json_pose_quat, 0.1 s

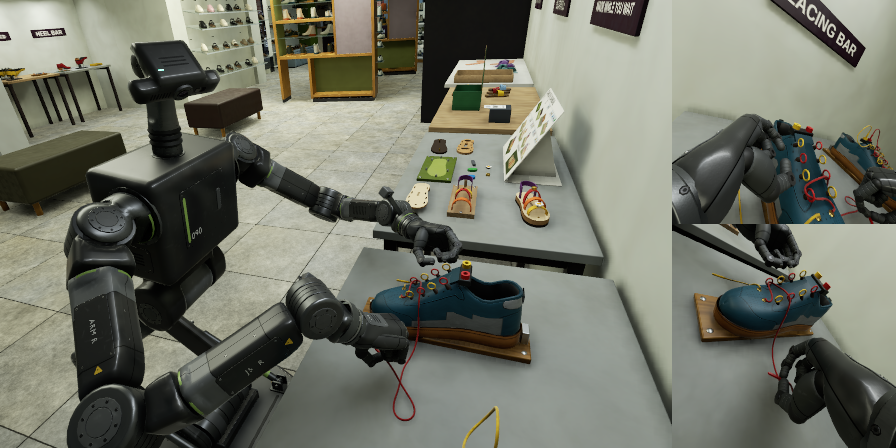R 552 -153 42, 9 7 -99, 74 66 11, 0, tips 18 39 106, 22 52 108, 7 43 65, -10 41 57, -21 40 52. L 619 54 123, 20 -91 -35, -94 -7 -34, 5, tips 18 -33 106, 18 -61 108, 6 -43 74, -10 -41 67, -21 -39 60. Base. Camera 668 -660 607, -31 82 -47, 94 32 -6
{"right": {"position": [0.552, -0.153, 0.042], "rotation": [0.029, 0.407, 0.912, 0.050], "gripper": 0.000, "thumb": [0.018, 0.039, 0.106], "index": [0.022, 0.052, 0.108], "middle": [0.007, 0.043, 0.065], "ring": [-0.010, 0.041, 0.057], "little": [-0.021, 0.040, 0.052]}, "left": {"position": [0.619, 0.054, 0.123], "rotation": [0.269, 0.534, -0.627, 0.500], "gripper": 0.005, "thumb": [0.018, -0.033, 0.106], "index": [0.018, -0.061, 0.108], "middle": [0.006, -0.043, 0.074], "ring": [-0.010, -0.041, 0.067], "little": [-0.021, -0.039, 0.060]}, "base": [0.000, 0.000, 0.000]}

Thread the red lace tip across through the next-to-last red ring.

{"right": {"position": [0.565, -0.140, 0.076], "rotation": [0.057, 0.495, 0.860, 0.111], "thumb": [0.018, 0.045, 0.103], "index": [0.021, 0.046, 0.104], "middle": [0.007, 0.044, 0.063]}, "left": {"position": [0.621, 0.050, 0.121], "rotation": [0.267, 0.535, -0.627, 0.500], "middle": [0.006, -0.044, 0.075]}}
